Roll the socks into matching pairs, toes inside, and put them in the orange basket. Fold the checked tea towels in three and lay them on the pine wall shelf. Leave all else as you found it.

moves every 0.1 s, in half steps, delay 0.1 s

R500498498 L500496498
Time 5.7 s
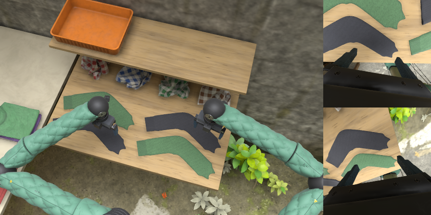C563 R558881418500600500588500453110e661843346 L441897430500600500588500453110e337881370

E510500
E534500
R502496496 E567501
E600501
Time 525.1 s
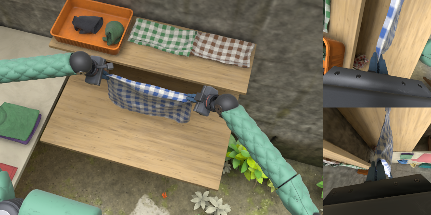C563 R534837438442563552460533415003e625809297 L449837463534590529478537410002e307793422

hold
hold
hold
hold
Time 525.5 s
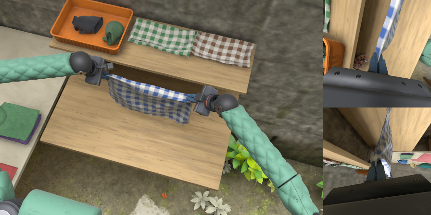C563 R534837438442563552460533415003e625809297 L449837463534590529478537410002e307793422

hold
hold
hold
hold
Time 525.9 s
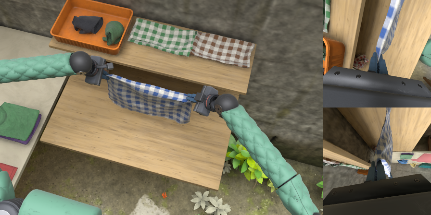C563 R534837438442563552460533415003e625809297 L449837463534590529478537410002e307793422

hold
hold
hold
hold
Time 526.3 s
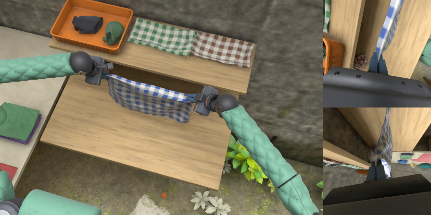C563 R534837438442563552460533415003e625809297 L449837463534590529478537410002e307793422

hold
hold
hold
hold
R504504505505504494500 L497504505506500498500
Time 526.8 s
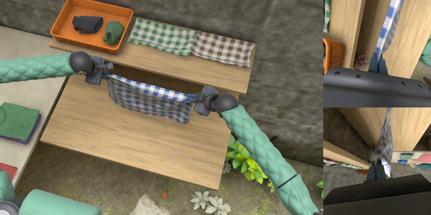C563 R534837438442563552460533415003e625809297 L449837463534590529478537410002e307793422

R504510513509508489500 L500514515511498496500
R506518521514510483500 L503524522519496494500
R506522527518512478500 L504528528525496494500e502518508
R507524531522514477500 L505530530529496493500e507516508
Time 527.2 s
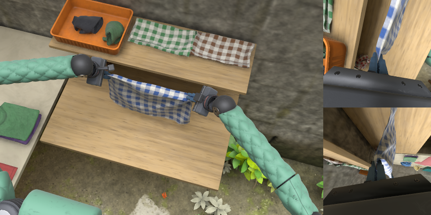C563 R535840441448563558458540419003e625809298 L450840466535587536480544413002e307794422

R510524533522514477500 L507528531529496493500
R510524533521512481500 L507528531527496494500
R510522533519510486500 L508526533521498494500
R513522536516508491500 L507526536517498495500
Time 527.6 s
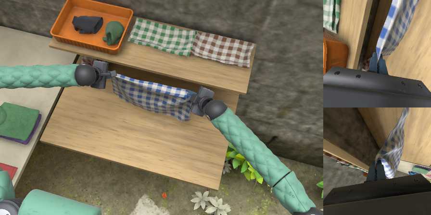C563 R537845448463560571458558430003e624808301 L453846472536576554485562423002e308797424

R512522538513506494500 L507524538515500495500
R511520534513506494500e493512533 L507522531515500493500
R506520525513504494500 L504522526513498494500
R504518511 L499522511e507520508
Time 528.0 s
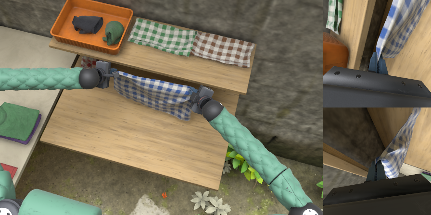C563 R539851456468553578458566438003e624811305 L455852480538569562487570430002e309802426

R499520498 L495520497e508510506
R497520484498502499500 L493520483
R495520476 L490522476496502501500
R491518471496500499500 L487524471494502502500
